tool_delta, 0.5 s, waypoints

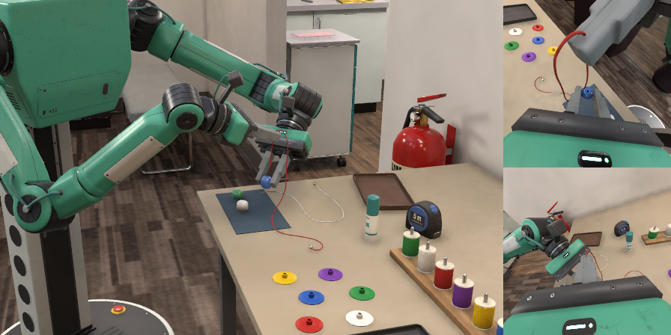R 41 408 1254, 82 40 40, 37 16 -92, 0. L 30 508 1265, -39 62 -68, -88 -2 48, 24. Camera 1480, 0 36 93, 100 1 0

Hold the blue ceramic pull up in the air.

R485499499 L500500500500500500476
